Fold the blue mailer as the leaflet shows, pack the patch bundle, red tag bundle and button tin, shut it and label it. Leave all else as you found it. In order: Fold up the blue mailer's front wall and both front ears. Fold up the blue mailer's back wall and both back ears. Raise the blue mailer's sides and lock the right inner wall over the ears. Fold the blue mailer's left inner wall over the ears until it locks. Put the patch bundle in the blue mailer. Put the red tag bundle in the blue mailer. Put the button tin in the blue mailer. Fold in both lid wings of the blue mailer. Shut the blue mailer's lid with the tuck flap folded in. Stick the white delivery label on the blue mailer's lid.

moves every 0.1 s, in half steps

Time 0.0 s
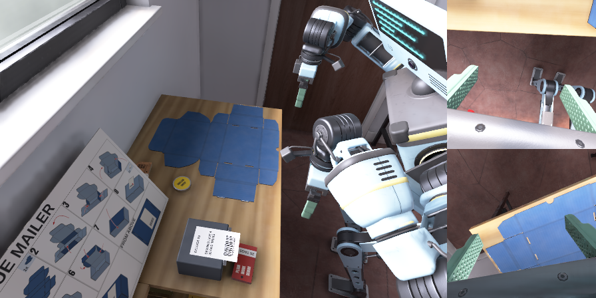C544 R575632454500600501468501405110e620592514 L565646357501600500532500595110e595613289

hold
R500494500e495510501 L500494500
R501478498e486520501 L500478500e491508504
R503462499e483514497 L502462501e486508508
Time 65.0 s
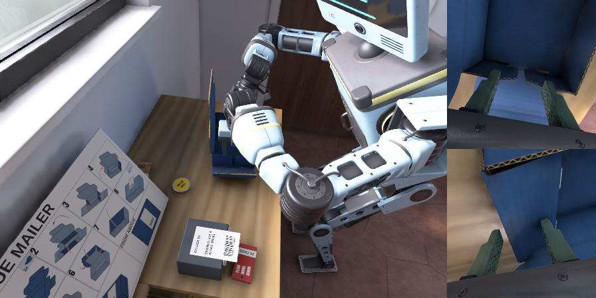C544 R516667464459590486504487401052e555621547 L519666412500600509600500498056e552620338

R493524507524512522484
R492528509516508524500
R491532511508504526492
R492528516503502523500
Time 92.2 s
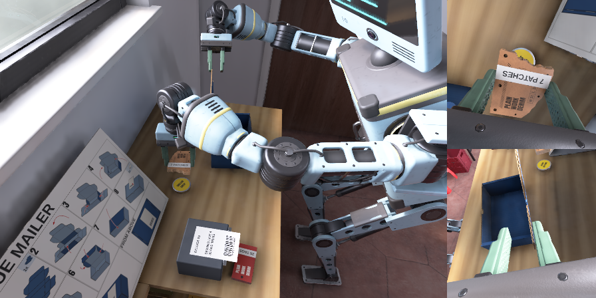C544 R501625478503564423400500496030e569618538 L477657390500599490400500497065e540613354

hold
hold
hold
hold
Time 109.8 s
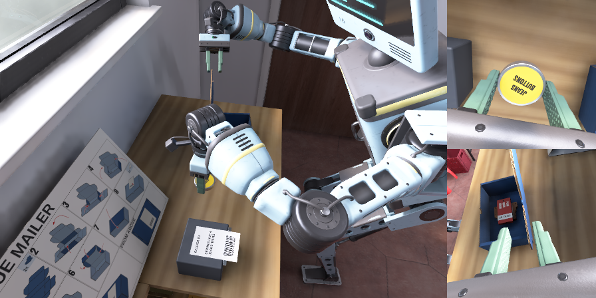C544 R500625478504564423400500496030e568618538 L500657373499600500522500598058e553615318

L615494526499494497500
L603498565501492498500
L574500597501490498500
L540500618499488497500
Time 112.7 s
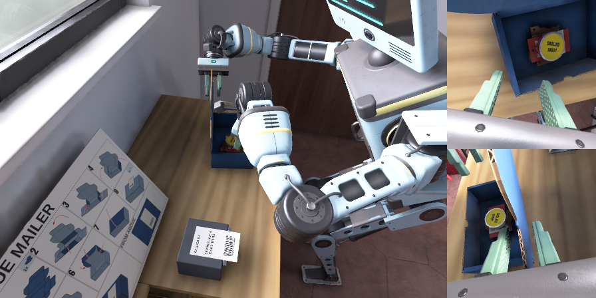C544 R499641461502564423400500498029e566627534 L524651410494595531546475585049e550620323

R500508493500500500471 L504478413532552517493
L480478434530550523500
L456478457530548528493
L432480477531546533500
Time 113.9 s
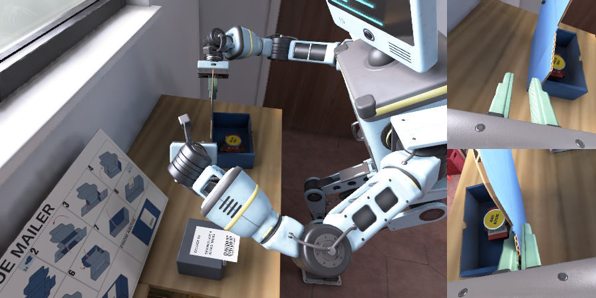C544 R499642460502564423400500498002e566627533 L491639393499554584600500502022e558632315

hold
L499516525500500500500
L499532548
L514532546
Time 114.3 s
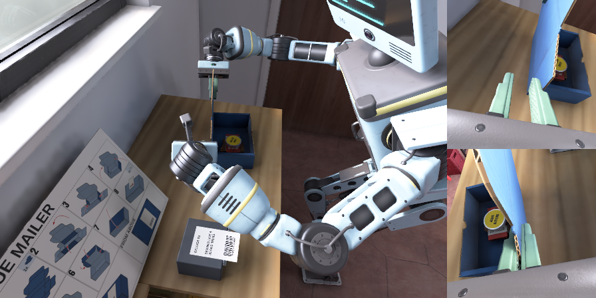C544 R499642460502564423400500498002e566627533 L491642398499554584600500502022e557634318

L531520526500500500503
L543514514
L544510515500500500515
L539510528
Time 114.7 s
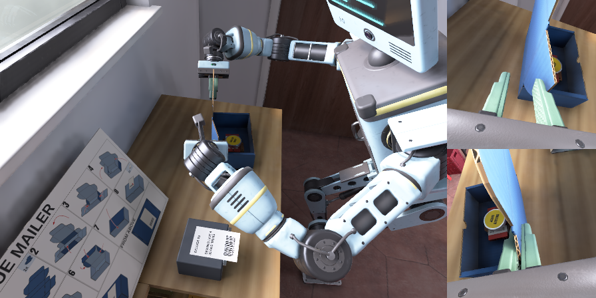C544 R500642460502564423400499497002e566627533 L499645403498554584600500502039e560637315

L529508541500502500509e499502502
L519506549
L511502551500500500488
L501502552
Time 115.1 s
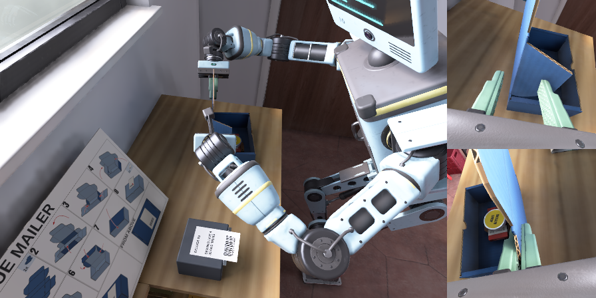C544 R499642460502564423400500497002e566627533 L503646411499554584600500501047e559638317

L494500548500500500477
L490498536500506500500
L489496522500512500477
L490496513500510500500
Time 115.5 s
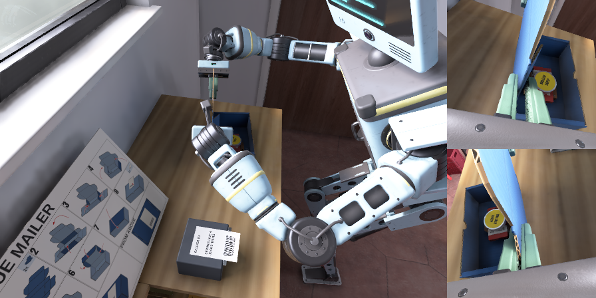C544 R500642461502564423400500497002e566627533 L501646419502555584600500497006e554638323

L493496507
hold
hold
L500498504
hold
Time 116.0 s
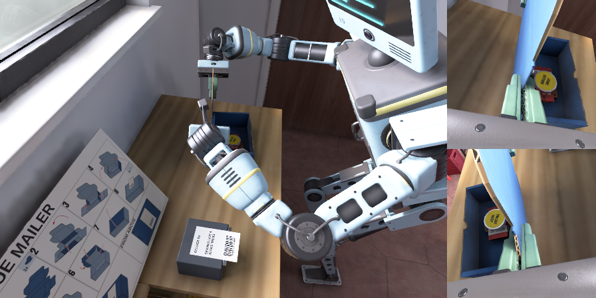C544 R499642461502564423400500498002e566627534 L500646419504555584600500495004e554638325

R501502494500500500523
hold
hold
hold
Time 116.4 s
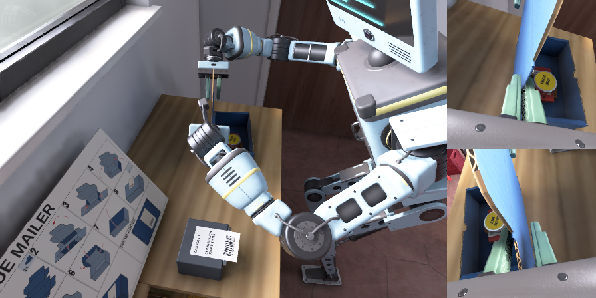C544 R499642460502564423400500498025e566627533 L500646420504555584600500495004e553638325

R500500507
R499498537497500501500
R499496570494500499500 L500498500
R499496586493502500500
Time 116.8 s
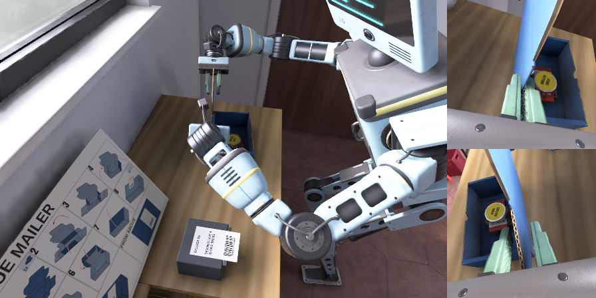C544 R499641470502562421400500498025e569628536 L500646420504555584600500495004e553638325

R499496586493502500500
R493494580491500499500
R482490568491500499497
R457482537493500500500
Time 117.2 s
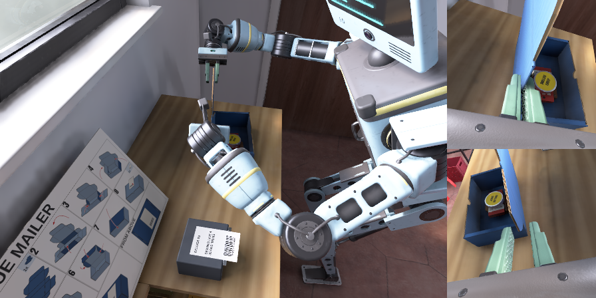C544 R496640487501556417400500499022e571627540 L500646420504555584600500495004e553638325

R440476506495500501500
R458482493497500501500
hold
hold
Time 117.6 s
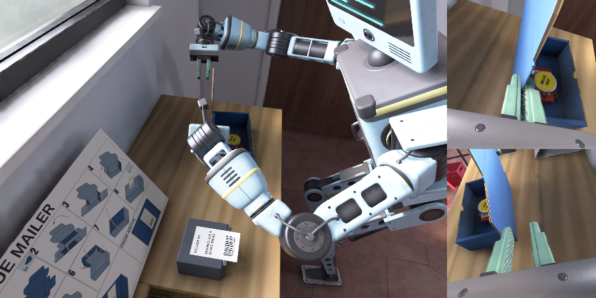C544 R489637486501554416400500499022e564622532 L500646420504555584600500495004e553638325

hold
R503522469
R510540445
R530534458
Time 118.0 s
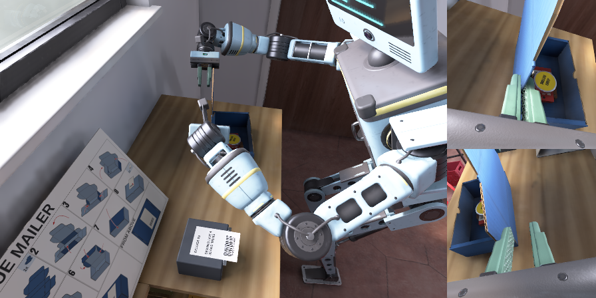C544 R491642479501555416400500499022e565626532 L500646420504555584600500496004e553638325

R547516484500500500512
R551508486
R544510473498500499523
R534508455
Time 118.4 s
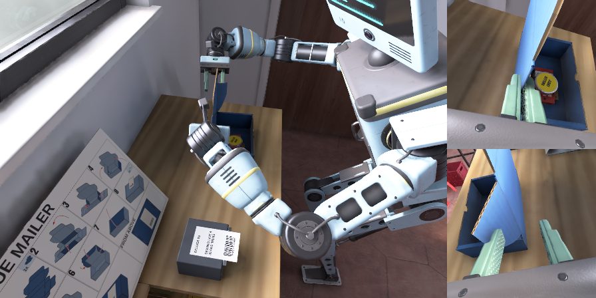C544 R501644475500554416400500499047e573632540 L501646420505555583600500494004e553637325

R522506445500498500492e503508499
R509502440500498500500e491500488
R499500441500498500474
R492498455500494500500
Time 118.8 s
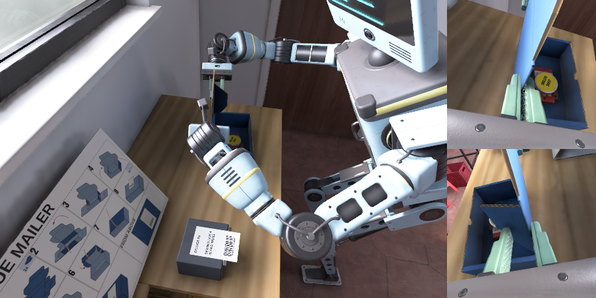C544 R502644463502555416400500497020e571633538 L500646420504555584600500495004e553637325

R487496471500490500474
R490496482500490500500
R492498490
hold
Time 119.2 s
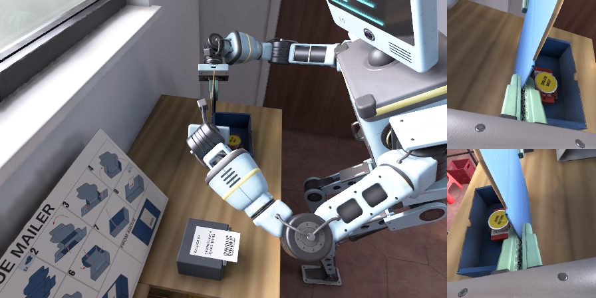C544 R500644461507555417400500492004e568632533 L500646419504555584600500496004e554637325

hold
hold
R508498491499504502520
R516494493499506502523
R510476530
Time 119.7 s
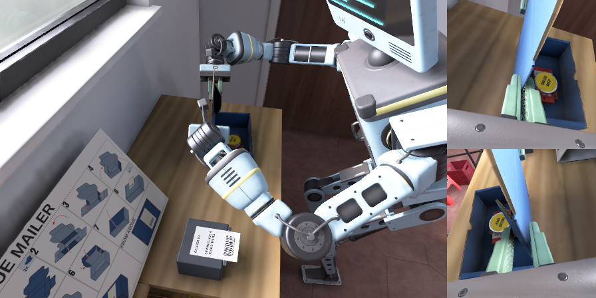C544 R502644460504555416400500494027e569632535 L500646420504555584600500496004e553637325

R498454564500502500500
R490442578503502499500
R484440568510502499500
R476442532523502500500
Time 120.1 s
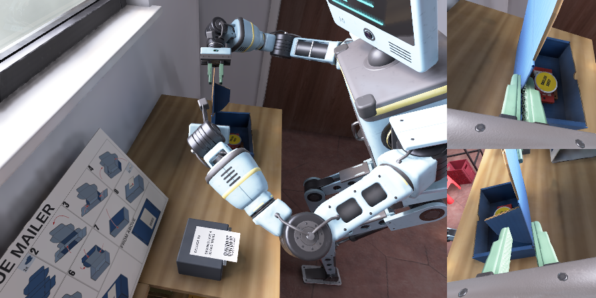C544 R501632475503557418400500496027e570625539 L500646420504555584600500495004e553638325

R468444499533504499497
R463448480538504500500
R463450475538504502500
R468456460534504502500
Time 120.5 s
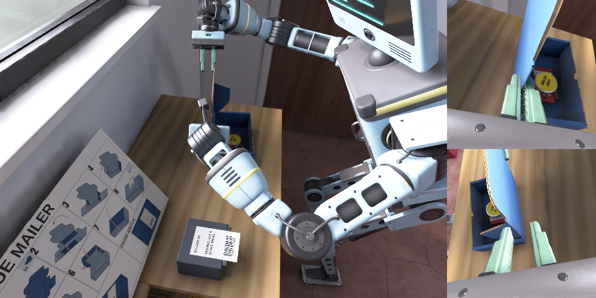C544 R493621473501577436400501499024e561608528 L500646420504555584600500496004e553638325

R474464442529504502500
R490482421518504502500
R502496408506502501497
R508506402
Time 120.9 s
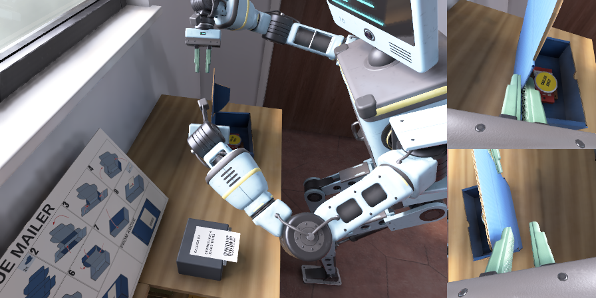C544 R491616457499585447400500501021e556600514 L500646420504555584600500495004e553638325

R508506402
R517504414
R527504432500500500517
R539510456
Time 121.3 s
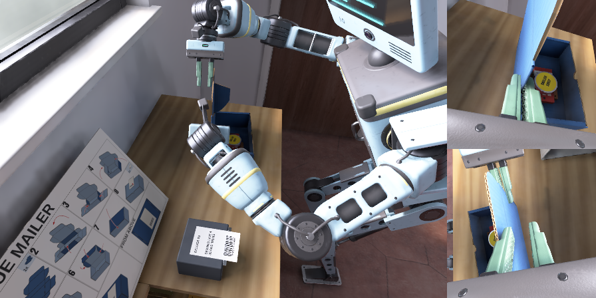C544 R494617438499585447400500502022e554601507 L500646420504555584600500495004e553638325

R545518476498500499533
R541538487
R529552492498498499509
R516560493
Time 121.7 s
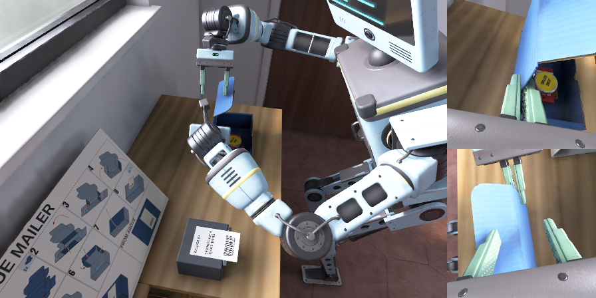C544 R501622436499585447400500502059e555606513 L501647420505555583600501493005e553638325

R511556493498500499483
R515536495
R517520499e506506518
R512508500
